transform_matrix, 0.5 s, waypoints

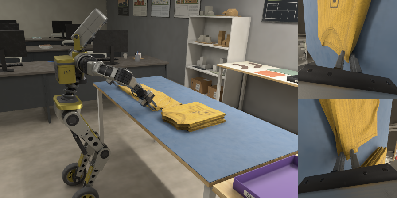R 466 -309 27, 67 1 -75, 75 3 67, 18. L 446 310 27, 67 0 -74, -74 -2 -67, 18. Base. Camera -357 -1731 646, 45 83 -32, 88 -47 3
right matrix: -0.026 0.746 0.665 0.466 1.000 0.028 0.008 -0.309 -0.013 0.665 -0.747 0.027; gripper: 0.018
left matrix: 0.019 -0.744 0.668 0.446 -1.000 -0.023 0.002 0.310 0.014 -0.668 -0.744 0.027; gripper: 0.018
base: 0.000 0.000 0.000

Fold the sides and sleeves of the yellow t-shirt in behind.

right matrix: -0.028 0.759 0.650 0.471 1.000 0.022 0.018 -0.309 -0.001 0.650 -0.760 0.040; gripper: 0.044
left matrix: 0.024 -0.754 0.656 0.451 -1.000 -0.022 0.011 0.309 0.006 -0.656 -0.755 0.040; gripper: 0.044
